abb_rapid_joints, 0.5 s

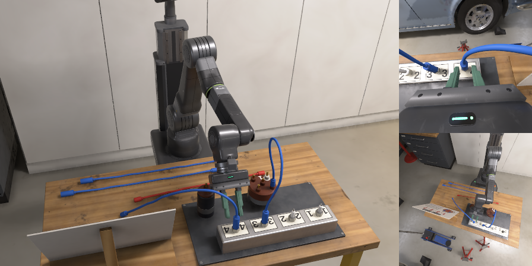R joints -9 33 69 -9 39 13, 745 17 119, 65 0 -76, 1 -100 2, 29. Torso joints 233. Base. Camera 1556 -281 1043, -78 19 -59, 23 97 0
MoveAbsJ [-8.7,32.7,69.0,-9.5,38.6,12.9], vmax, fine, tool0;
g_MoveTo 28.8;
Set_torso [232.9];
Set_base [0.0,0.0,0.0];

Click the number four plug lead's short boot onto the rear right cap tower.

MoveAbsJ [-4.9,26.9,75.3,-21.7,46.8,14.0], vmax, fine, tool0;
Set_base [0.1,0.1,0.0];
